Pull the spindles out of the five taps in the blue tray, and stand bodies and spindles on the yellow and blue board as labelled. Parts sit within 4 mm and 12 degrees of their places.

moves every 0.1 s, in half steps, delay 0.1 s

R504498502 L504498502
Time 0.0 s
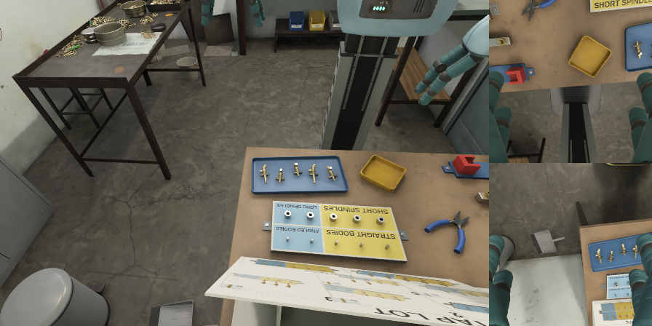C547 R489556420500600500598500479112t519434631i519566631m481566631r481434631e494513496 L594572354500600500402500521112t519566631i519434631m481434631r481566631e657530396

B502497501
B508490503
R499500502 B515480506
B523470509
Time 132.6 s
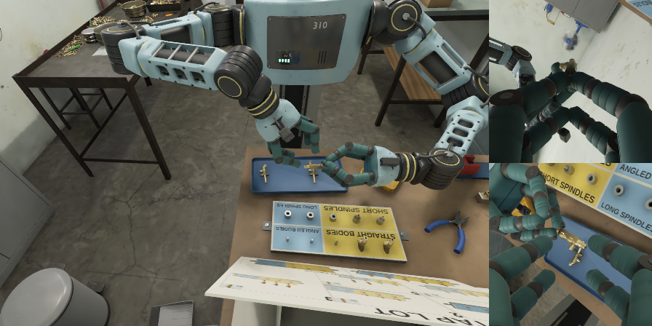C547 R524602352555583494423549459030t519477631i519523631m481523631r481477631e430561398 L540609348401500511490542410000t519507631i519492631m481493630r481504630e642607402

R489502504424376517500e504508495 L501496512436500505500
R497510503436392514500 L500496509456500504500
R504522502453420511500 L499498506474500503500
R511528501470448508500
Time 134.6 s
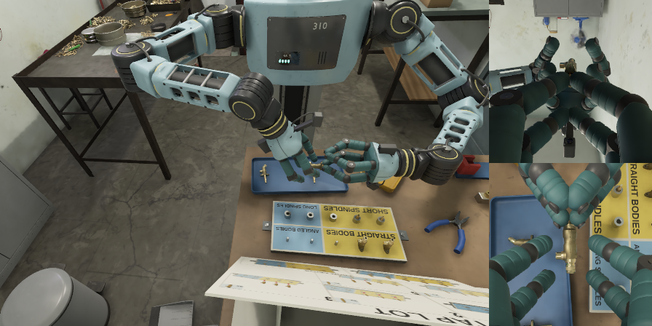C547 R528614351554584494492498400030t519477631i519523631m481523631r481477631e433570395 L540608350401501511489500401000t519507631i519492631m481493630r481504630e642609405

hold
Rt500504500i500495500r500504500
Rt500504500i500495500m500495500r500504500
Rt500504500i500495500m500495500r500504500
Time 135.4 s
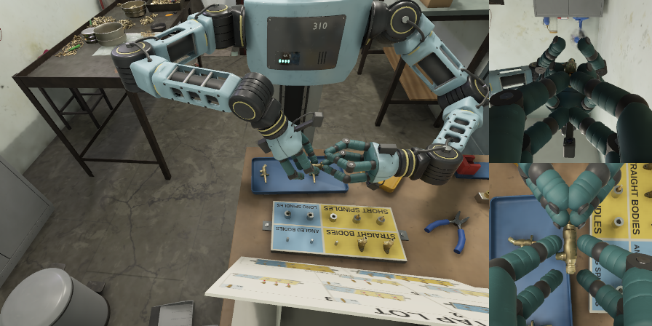C547 R529614351554584494492498400011t518486631i519513631m481513631r481485631e434570395 L540608350401501511489500401000t519507631i519492631m481493630r481504630e642609405

Rt500505500i500499500m500495500r500504500 Li499517492
Rt500499500m500495500r500504500 Li499516492
Rt500499500i500500499m500495500r500504500 Li499516492
Rt500502499i500497499m500499500r500501500 Li499516492
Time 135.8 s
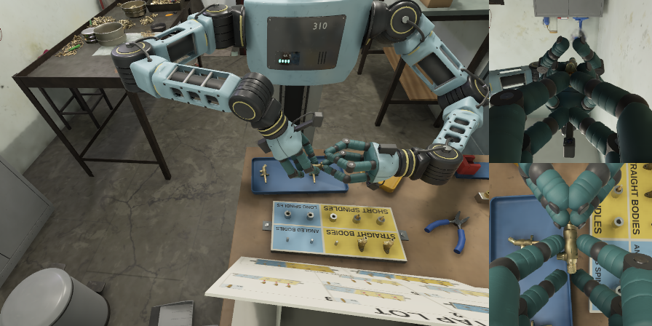C547 R529614351554584494492498400010t518487631i519513632m481507631r481490631e434570395 L540608350401501511489500401000t519507631i519492631m481493630r481504630e642609405

Rt500512495i500484493m500487493r500513494 Li499516492
Rt500521490i500471484m500476484r500525485 Li499516492
Rt500525486i500463475m500468476r500532477 Li499516492
Rm500470477r500530478 Li499516492
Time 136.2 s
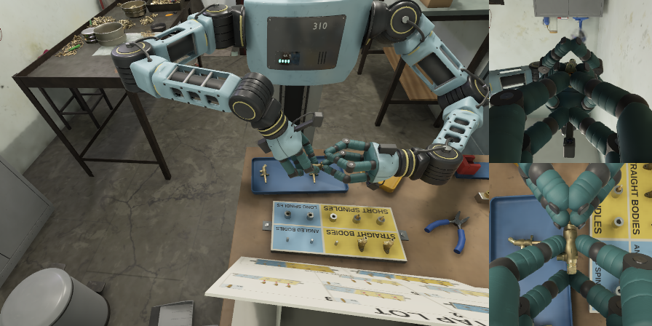C547 R529614351554584494492498400005t518490630i519511631m481504629r481493630e434570395 L540608350401501511489500401000t519507631i519492631m481493630r481504630e642609405

Rt500523487m500471478 Li499516492
Li499516492
Rr500529479 Li499516492
Li499516492
Li499516492
Li499517492
Li498517492
Li498517492
Li498516492
Li498516492
Li498516492
Li498517492
Li498517492
Li498517492
Li498517492
Li498517491
Li498517491
Li498517491
Li498516492
Li498516492
Lt500493497i499513494m500510495r500490495
Lt500498499i500504498m500503498r500497498
Lt500501500i500499500m500499500r500501500
Lt500503500i500497500m500497500r500503500
Lt500505500i500495500m500495500r500505500
Lt500507500i500493499m500494500r500508500
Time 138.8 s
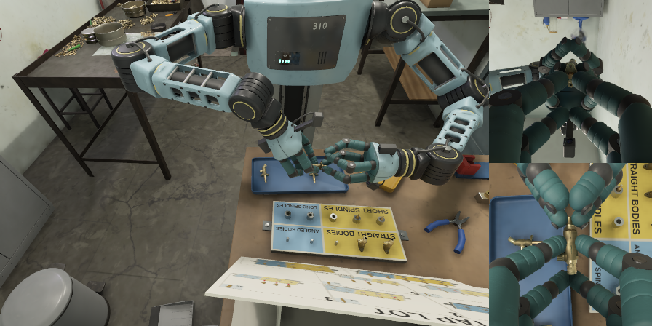C547 R529614351554584494492498400005t518490630i519511631m481503629r481494629e434570395 L540608350401500511489500401003t519509631i519490632m481491630r481507631e642609405

Li500495499
Lt500503500
Rt500522488i500464474 Lm500498501r500503500
hold
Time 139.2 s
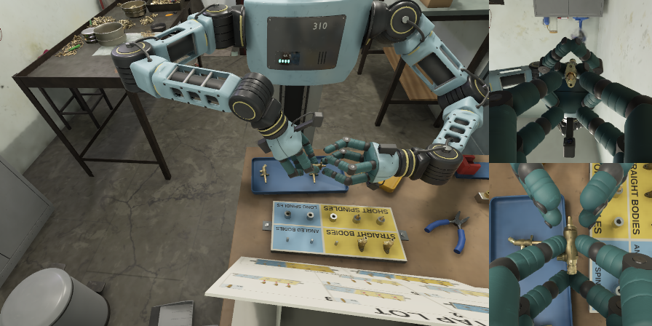C547 R529614351554584494492498400005t518490630i519511631m481503629r481494629e434570395 L540608350401500511489500401015t519515631i519485631m481486631r481514631e642609405

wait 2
L501500503
L508498502
L519498502
L529498500
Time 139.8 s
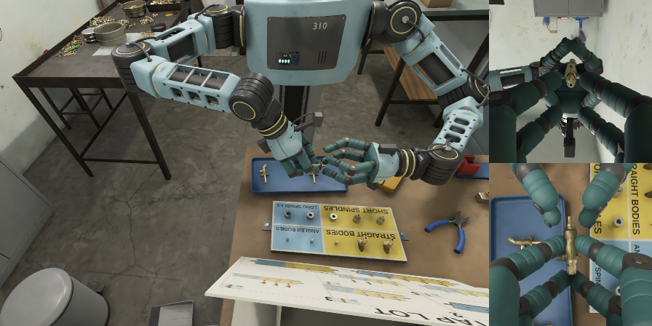C547 R529614351554584494492498400005t518490630i519511631m481503629r481494629e434570395 L540608350401500511489500401015t519515631i519484631m481485631r481515631e642609405

L532498502
L526498501
hold
hold
